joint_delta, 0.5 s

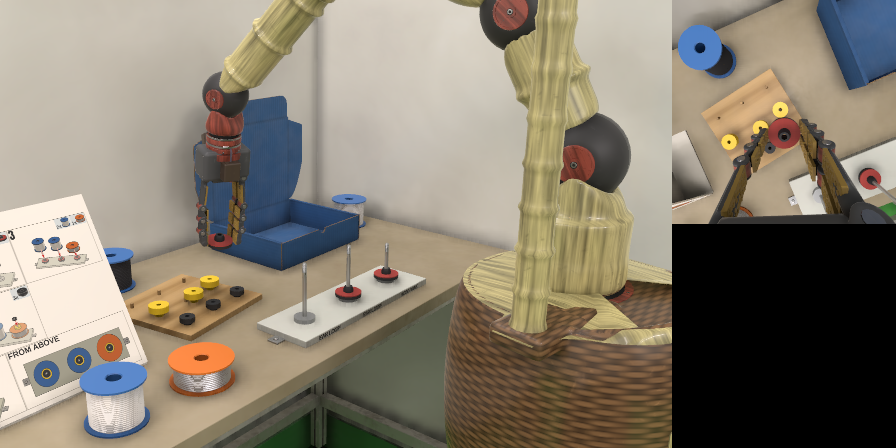R joints -21 28 21 86 -8 35 -142, 663 219 142, 17 -2 -98, -18 -98 -1, 50. Torso joints 243. Base. Camera -512 947 596, 72 -63 -30, -66 -76 1

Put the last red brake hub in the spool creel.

R481340536675497464514489 B500500500
